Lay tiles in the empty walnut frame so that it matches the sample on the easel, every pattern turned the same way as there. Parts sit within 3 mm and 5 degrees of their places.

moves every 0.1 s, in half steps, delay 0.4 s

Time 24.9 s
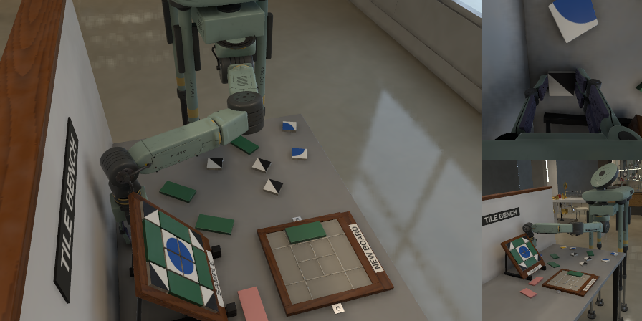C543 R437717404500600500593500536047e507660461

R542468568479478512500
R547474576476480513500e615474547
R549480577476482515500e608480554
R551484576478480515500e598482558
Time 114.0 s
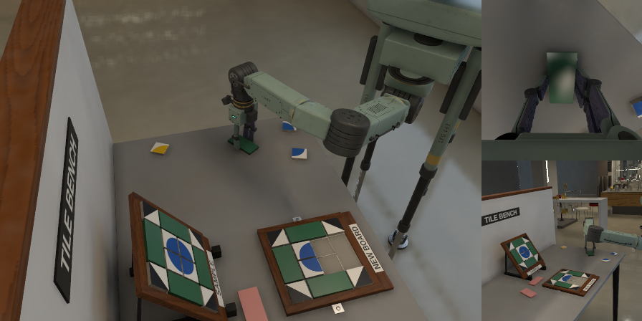C543 R505717500500600500567500574048e568654435

R500492500
R501482498
R507468486500506506500
R518458468498510512500
R535456444498508518500e573486452
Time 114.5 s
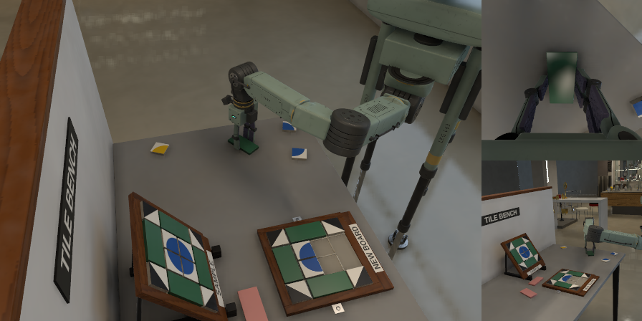C543 R505717500500600500567500574048e568654435

R546462425496504524500
R551472412494502528500
R550478414490502528500
R553482411486502527500
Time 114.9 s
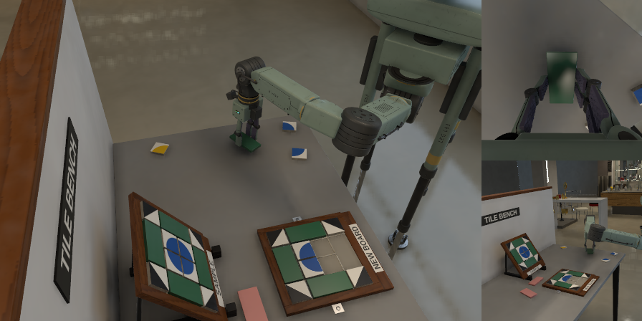C543 R509708493491600499570507571048e577651429

R553486413484504520500
R554490409481512510500
R553492411478518501500
R555492411479520494500
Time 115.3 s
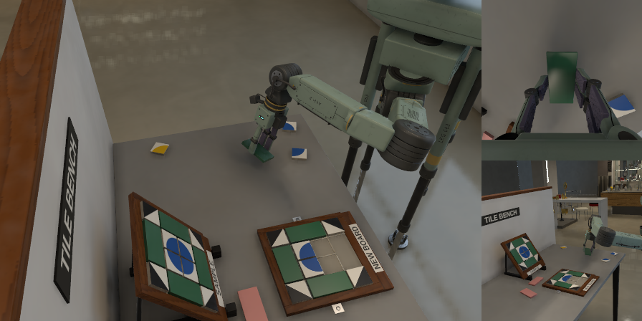C543 R521703474469595493568527568048e605650416

R555494411481522489500
R556496409479522486500e582514502
R556498409481522487500
R556498409485522484500
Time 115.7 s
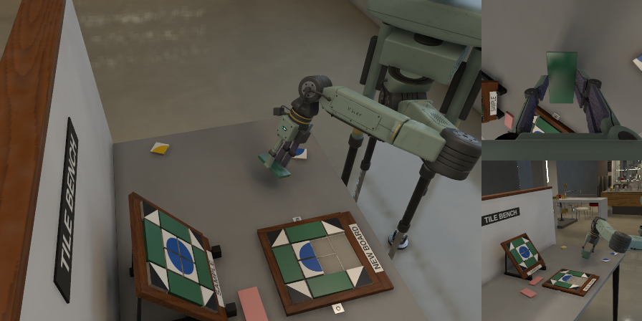C543 R533701454464592483574539554048e629652413

R556498409488520481500
R556502414497512478500
R556504414509504476500
R557504412515502476500
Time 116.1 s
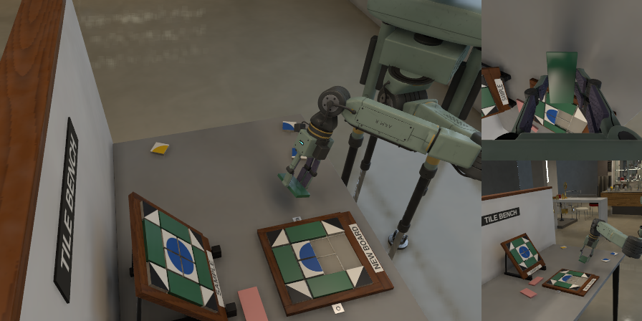C543 R545700434470592477586537535048e647655415

R556506414519502477500
R556510416521502478500
R553512417519504481500
R543518433515506486500
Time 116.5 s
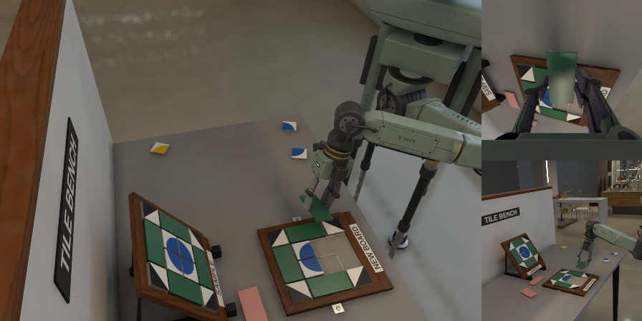C543 R558701414485597483593520530048e656657417

R529522453510508491500
R515522476504506495500
R505520493
R500514500
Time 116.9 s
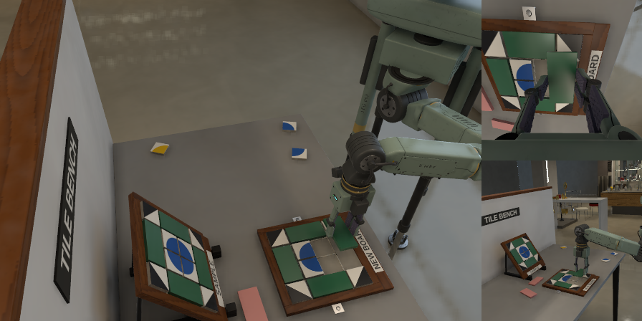C543 R569704397498600499596502529048e657660417

R497506501
hold
hold
hold
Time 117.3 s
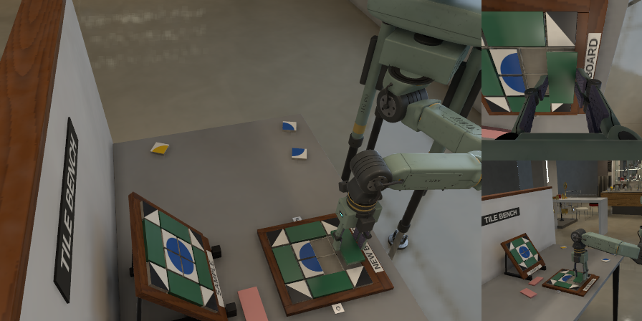C543 R572708393500600500597500526048e657662417

R499508502
R497516503
R497522501
R500520500
R502516501
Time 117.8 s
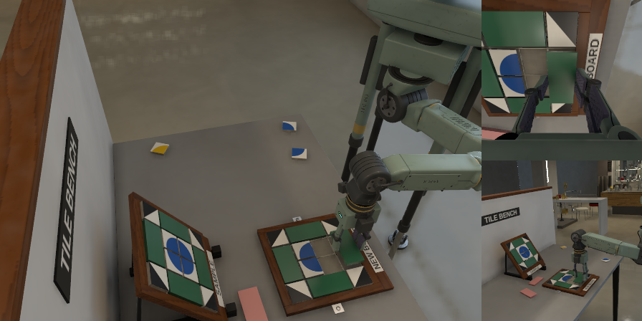C543 R571709394500600500597500526048e657662416

R504508501
hold
hold
R500502500500500500510
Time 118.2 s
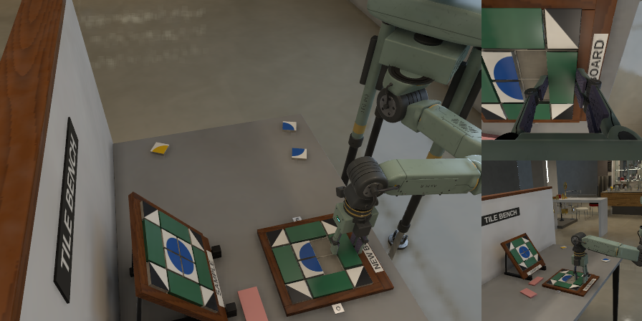C543 R571713394500600500597500526048e658664416

R500502500498500499507
hold
hold
hold
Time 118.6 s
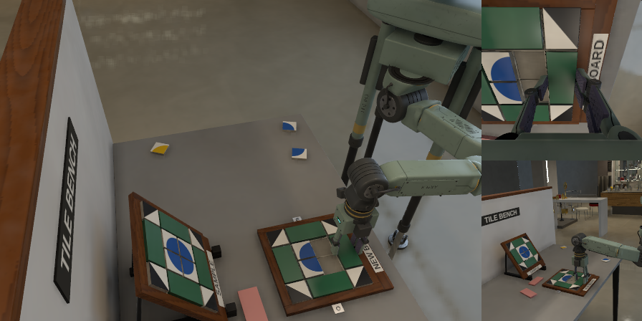C543 R571714394500600501597500526048e658665416

hold
R500490500
R499478504499500502508
R495466520497500503500
R492464542490500505500
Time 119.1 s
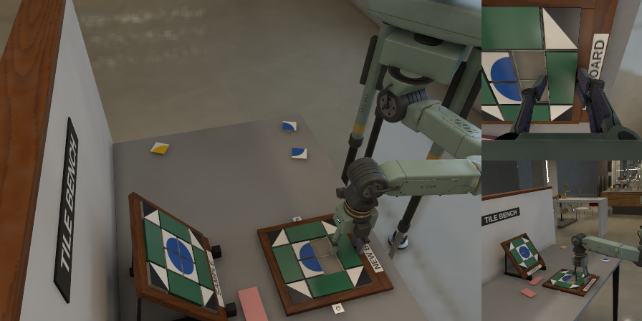C543 R571714394500600500597500526055e658664416

R486466569481502510500e521484512
R482472591479502516500e525490513
R479478601478500520500e521490512
R477484605480502520500
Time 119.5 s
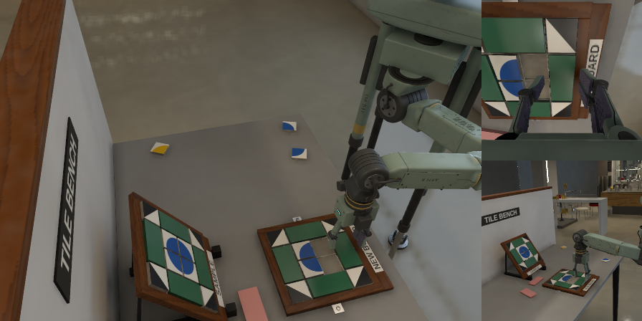C543 R570708399498600496596503526063e659661417

R477488606485504518500
R476490608492506516500
R476492608503508510500
R478494609513508500500
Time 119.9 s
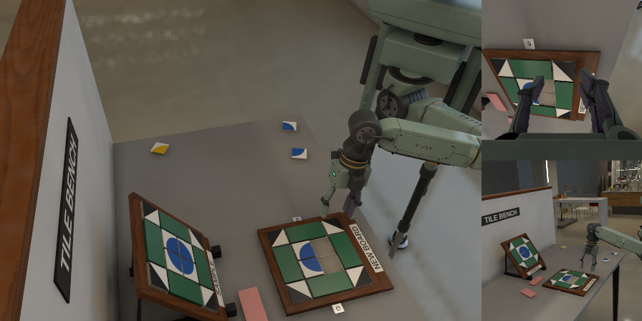C543 R566703420484596479595521523063e664658420

R479496607517506493500
R478496609520504490500
R479496612519506490500
R479498613517508489500
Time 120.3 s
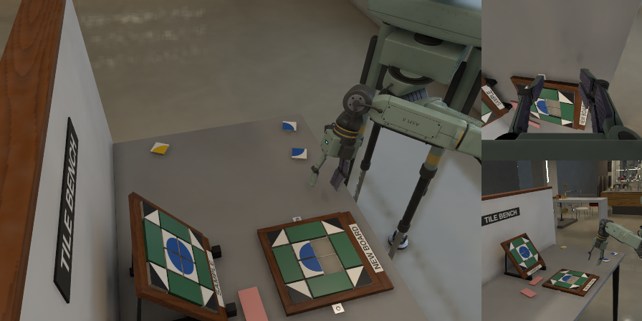C543 R561701444477595479594527518063e656654418

R478500609512512491500
R478500609509516493500e381488500
R478502609509516493500e369506504
R478504609507516492500e366500518
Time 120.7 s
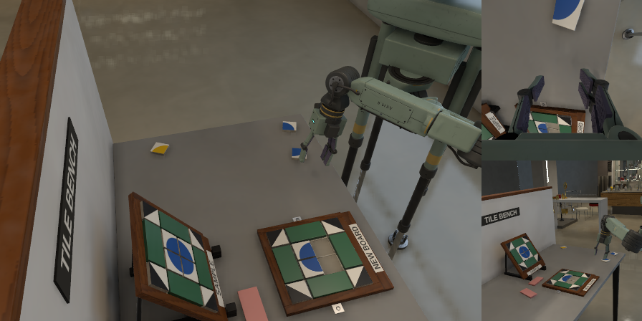C543 R557700468483598492597518517063e636646416

R479506612505516491500e358508530
R480506610503516491500e362506542
R479510607503516491500e365510556
R480512603501514490500e371518564
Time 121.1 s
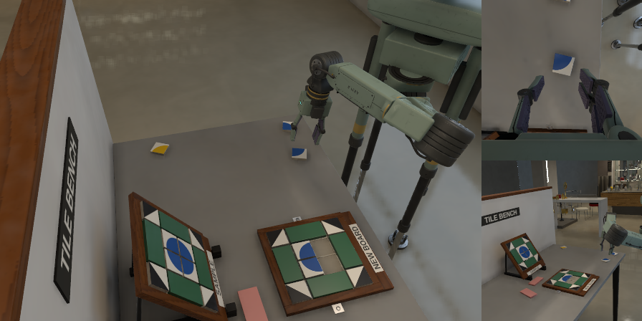C543 R552700492489599498599511506063e609643418

R485518584501512492500e403514559
R489522560500508494500e434508547
R496522530501504496500e468508525
R497520508
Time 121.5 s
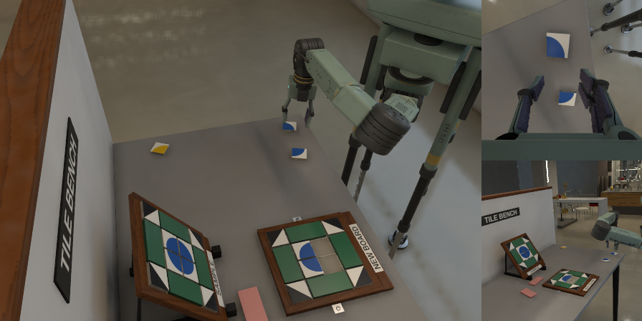C543 R548703516497600500600503495063e578646430

R498514499
hold
R500502500
hold
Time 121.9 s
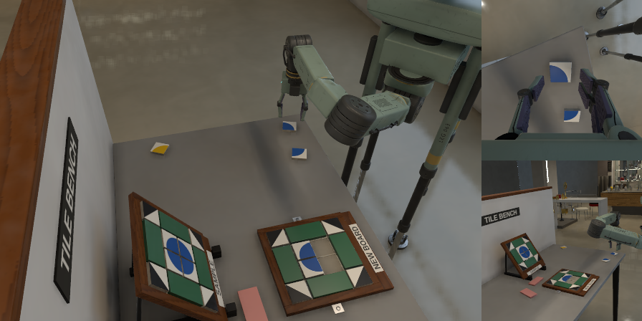C543 R547707524500600500600500491063e569647437

hold
hold
R498518499500500500494
R498536499
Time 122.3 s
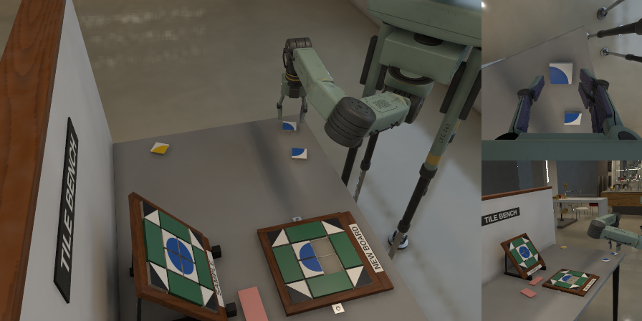C543 R547708524500600500600500491063e569648436

R499536497
R500528500
R500518500
R500508500498500499485
R500504500
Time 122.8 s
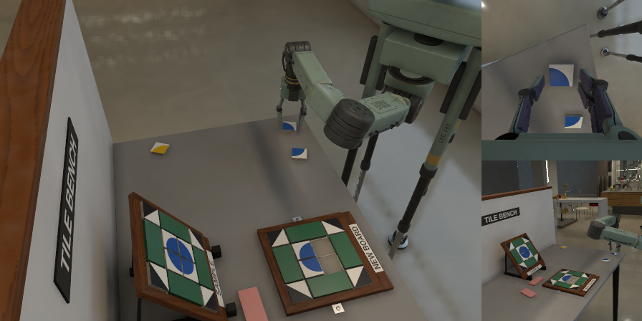C543 R546713524500600500600500491057e568650436

R500502500
hold
hold
R500494500501500503493
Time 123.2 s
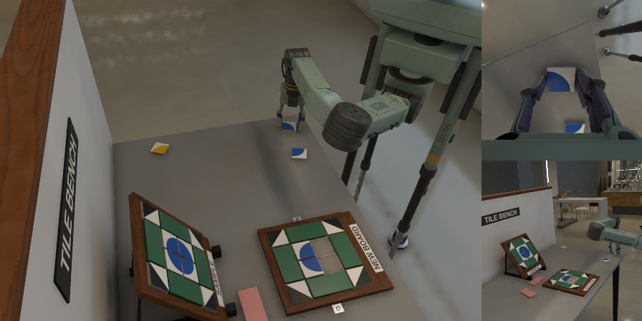C543 R546717524501600500600499491050e567651436

R501482496501500503504
R502468484501498503500
R502458465501494504500
R504458436500490511500
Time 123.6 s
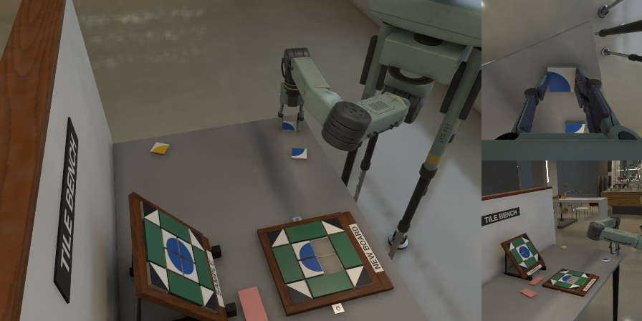C543 R546717524500600500600500491047e568651436

R507464409502488513500
R509472397499488515500
R508478395497488514500
R506484394495488513500
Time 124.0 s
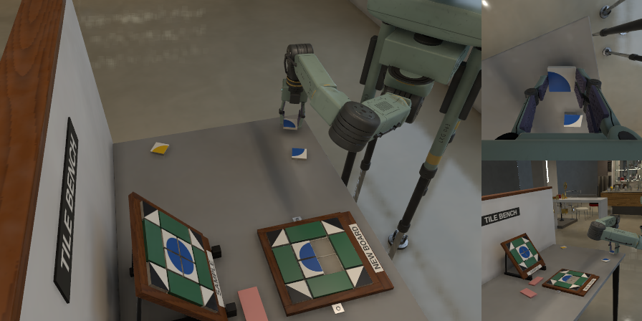C543 R547709518496600501600504494047e578648429

R507486392493488514500
R509488393490488511500
R509490393488488510500e598530482
R508494395488488510500
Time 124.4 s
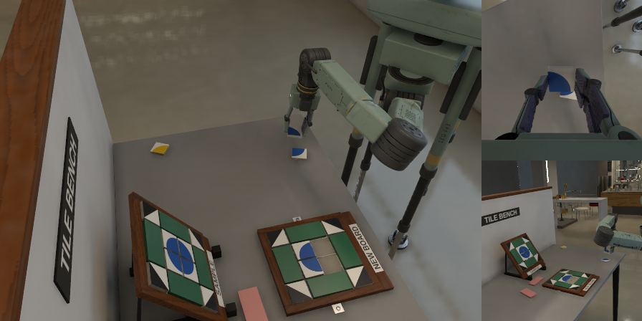C543 R548703496485599500599515503047e604653416

R507494392488488510500
R506494394486488510500
R507496390485488507500
R509498391489488502500
